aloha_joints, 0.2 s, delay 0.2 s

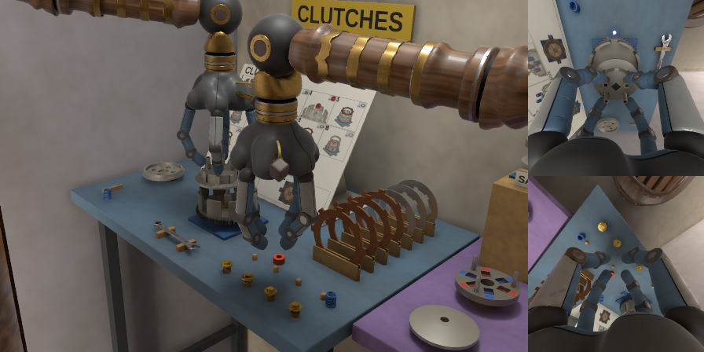R joints 34 53 -105 115 51 -94 6, 476 1 934, 0 0 -100, 21 98 0, 34, tips 0 -27 179, 27 0 179, 0 27 179, -27 0 179. L joints 50 67 -102 98 65 -83 82, 657 230 955, -1 1 -100, -87 -49 0, 57, tips 0 38 177, 38 1 178, 0 -39 178, -39 0 178. Torso joints 516. Base. Camera -146 -353 1307, 80 48 -36, 52 -86 1
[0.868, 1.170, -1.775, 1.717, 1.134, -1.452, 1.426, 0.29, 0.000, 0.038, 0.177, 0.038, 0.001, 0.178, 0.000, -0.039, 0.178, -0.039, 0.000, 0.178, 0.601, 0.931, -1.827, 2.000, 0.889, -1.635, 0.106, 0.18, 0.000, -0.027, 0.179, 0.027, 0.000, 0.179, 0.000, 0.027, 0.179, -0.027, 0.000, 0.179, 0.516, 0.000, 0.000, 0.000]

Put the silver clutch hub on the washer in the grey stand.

[0.847, 1.158, -1.772, 1.726, 1.126, -1.452, 1.466, 0.22, 0.000, 0.025, 0.172, 0.018, -0.001, 0.169, 0.000, -0.018, 0.169, -0.017, 0.000, 0.168, 0.602, 0.931, -1.828, 2.000, 0.888, -1.634, 0.107, 0.18, 0.000, -0.027, 0.179, 0.027, 0.000, 0.179, 0.000, 0.027, 0.179, -0.027, 0.001, 0.179, 0.516, 0.000, 0.000, 0.000]
